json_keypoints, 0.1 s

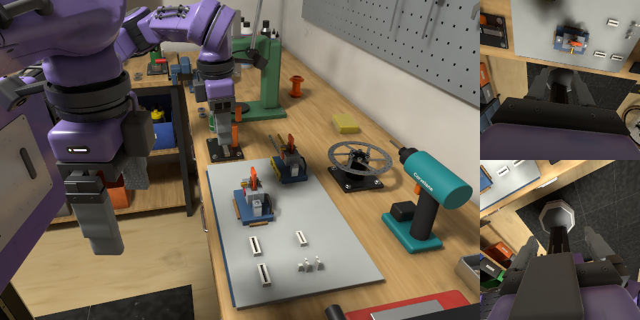R 346 -95 280, 0 0 -100, 0 -100 0, 94. L 438 221 205, 6 1 -100, 21 -98 0, 46. Base. Camera 483 -368 527, -2 83 -55, 100 1 -1
{"right": {"points": [345.9, -95.4, 400.3, 346.0, -38.4, 280.3, 346.0, -152.4, 280.2]}, "left": {"points": [431.0, 219.7, 324.8, 444.6, 188.8, 205.1, 430.7, 253.2, 205.0]}, "base": [0.0, 0.0, 0.000]}

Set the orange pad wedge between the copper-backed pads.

{"done": true}
